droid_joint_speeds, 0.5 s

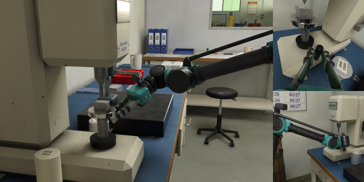R joints -70 17 112 61 71 -80, 252 676 1099, -66 59 -46, 67 74 0, 21. Camera -658 412 1450, 95 18 -26, 19 -98 0

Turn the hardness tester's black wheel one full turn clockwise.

[-0.15, -0.53, 0.10, -0.19, -0.56, 0.40, 1.00]
